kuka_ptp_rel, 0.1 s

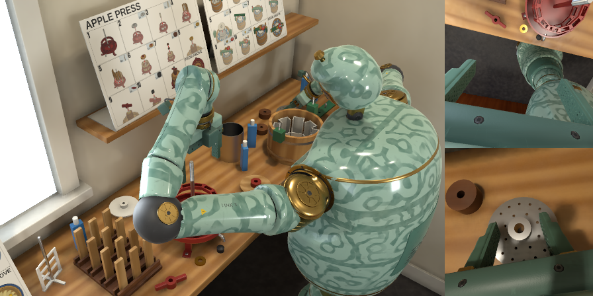R joints 72 72 -93 66 -71 28 -37, 564 -574 32, 66 7 -75, 11 -99 0, 54. L joints 129 66 -79 126 -113 148 9, 299 281 376, 1 0 -100, 0 -100 0, 110. Torso joints 347. Base. Camera -287 916 1057, 51 -63 -59, -77 -63 1

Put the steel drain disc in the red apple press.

R: PTP_REL {A1 0.01, A2 0.00, A3 0.09, A4 -0.09, A5 0.12, A6 0.20, A7 -0.22}
R: GRIP(13.9)
L: PTP_REL {A1 0.01, A2 -0.02, A3 0.04, A4 0.04, A5 0.04, A6 0.01, A7 0.06}
